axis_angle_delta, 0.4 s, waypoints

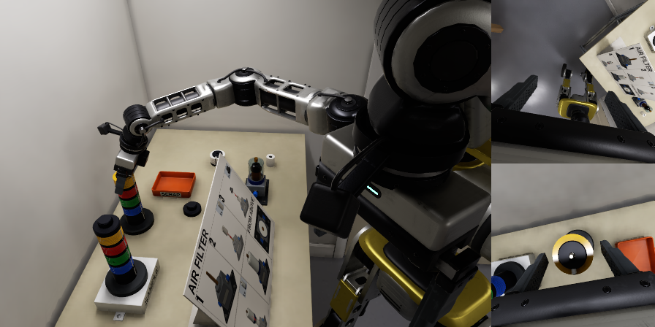R 483 -601 983, 31 -22 -93, -58 -82 0, 86. L 382 132 1371, 0 0 -100, 0 -100 0, 110. Base. Camera 575 255 1655, -38 -68 -62, -86 51 -3

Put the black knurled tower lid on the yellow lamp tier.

right position: -4.5 2.9 2.6; rotation: 0.09 0.26 0.96 3.5
left position: -0.1 0.0 0.0
base: 0.0 0.0 0.0
